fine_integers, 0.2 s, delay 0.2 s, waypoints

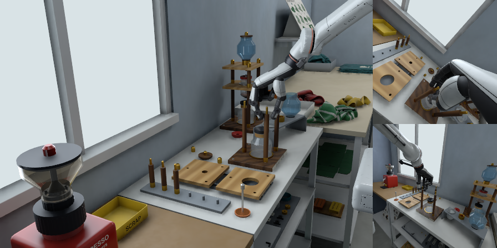R 512 -104 213, 0 -1 -100, 99 12 0, 22, tips 21 45 177, 34 89 178, 9 88 178, -14 57 94, -31 55 85. Base. Camera 121 1099 593, 50 -81 -31, -86 -51 -5
51235,-10398,21251,20768,23486,-81,2214,2079,4497,17652,3372,8858,17805,891,8824,17798,-1397,5741,9378,-3068,5504,8476,0,0,0

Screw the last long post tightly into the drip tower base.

51216,-10440,21223,17851,25796,-28,2275,2087,4515,17657,3374,8937,17811,892,8876,17813,-1400,5745,9396,-2998,5574,8391,8,9,-3
